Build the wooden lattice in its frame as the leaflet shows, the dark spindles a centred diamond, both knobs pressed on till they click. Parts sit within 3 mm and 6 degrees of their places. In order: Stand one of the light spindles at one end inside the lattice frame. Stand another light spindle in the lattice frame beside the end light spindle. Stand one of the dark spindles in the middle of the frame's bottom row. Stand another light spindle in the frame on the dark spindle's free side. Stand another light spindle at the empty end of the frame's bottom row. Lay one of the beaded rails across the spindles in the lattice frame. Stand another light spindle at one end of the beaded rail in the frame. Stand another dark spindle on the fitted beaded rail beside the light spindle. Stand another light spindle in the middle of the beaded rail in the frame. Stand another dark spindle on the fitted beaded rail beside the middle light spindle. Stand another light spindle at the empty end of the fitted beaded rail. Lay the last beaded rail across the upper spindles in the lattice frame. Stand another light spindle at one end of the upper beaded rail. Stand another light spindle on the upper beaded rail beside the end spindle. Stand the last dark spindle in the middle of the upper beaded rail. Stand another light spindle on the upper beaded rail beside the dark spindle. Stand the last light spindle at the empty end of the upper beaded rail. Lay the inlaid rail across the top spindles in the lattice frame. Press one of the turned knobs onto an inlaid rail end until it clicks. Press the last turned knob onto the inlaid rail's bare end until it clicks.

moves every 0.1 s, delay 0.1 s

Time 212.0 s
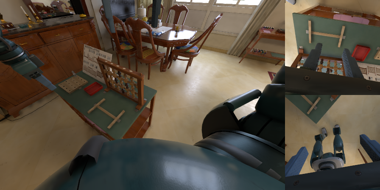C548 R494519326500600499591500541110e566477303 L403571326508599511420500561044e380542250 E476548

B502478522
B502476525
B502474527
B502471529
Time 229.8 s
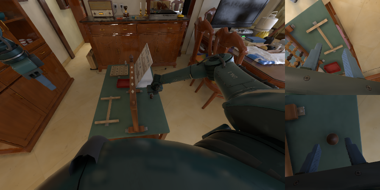C548 R520647384494593536598499519051e574551331 L403570326508599511420500561044e380542251 E476548

R500501500
R500506501
R499513503
R498521505
R498524507
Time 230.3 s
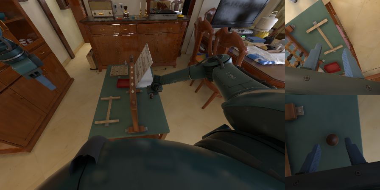C548 R520650385494593536598499519051e573553331 L403570326508599511420500561044e380542251 E476548

R499522507
R499516506
R499508503
hold
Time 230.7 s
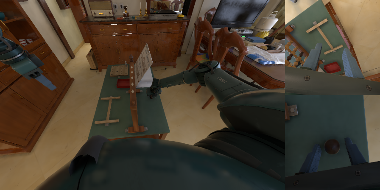C548 R520658387494593536598499519051e567559331 L403570326508599511420500561044e380542250 E476548

hold
R500500501500501500464
R500500501
hold
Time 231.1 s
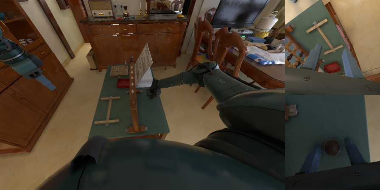C548 R519660388494593536598499518050e567559331 L403570326508599511420500561044e380542251 E476548

hold
hold
hold
hold
hold
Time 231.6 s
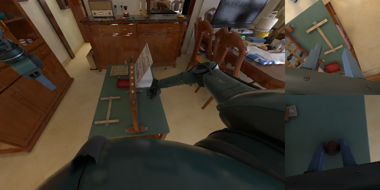C548 R519660388494593536598499518029e567559331 L403570326508599511420500561044e380542250 E476548

R500490500
R500478499500498501500
R499463497500492501500
R497454492499487500500e523467499
